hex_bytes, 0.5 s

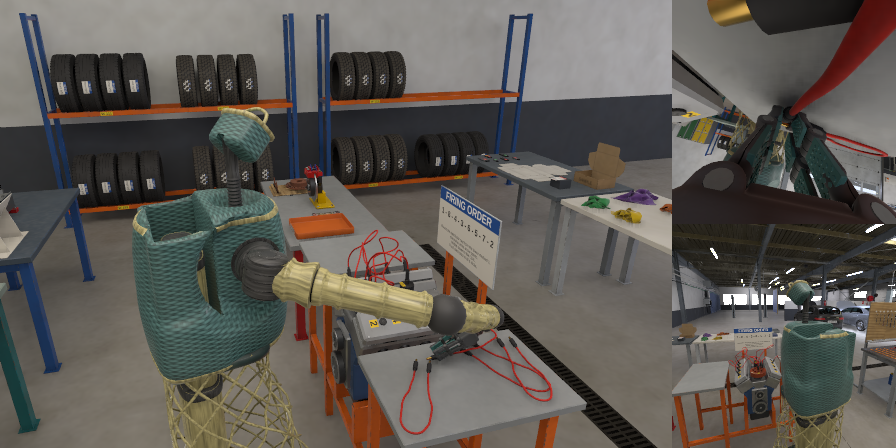R 366 1095 1496, -83 54 -14, 17 1 -98, 15. Base. Camera 1128, 0 37 93, 100 1 0

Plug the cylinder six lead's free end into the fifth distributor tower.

61D7B46CA7FC8576C1FF5800800800
